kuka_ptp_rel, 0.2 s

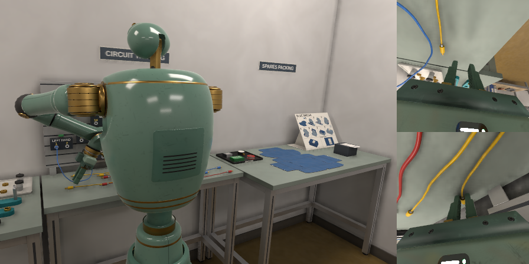R joints 91 23 -129 89 -151 71 -74, 547 -207 18, 44 -27 -85, 57 82 3, 12. L joints 89 35 -123 124 -152 115 -32, 319 253 64, 0 50 -87, -100 1 0, 26. Torso joints 352. Base. Camera -887 381 523, 84 -51 -20, -51 -86 5

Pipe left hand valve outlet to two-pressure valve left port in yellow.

R: PTP_REL {A1 2.64, A2 4.30, A3 -0.98, A4 4.80, A5 -0.64, A6 1.11, A7 0.77}
R: GRIP(0.0)
L: PTP_REL {A1 -0.01, A2 -0.08, A3 0.04, A4 -0.03, A5 0.04, A6 0.03, A7 0.02}
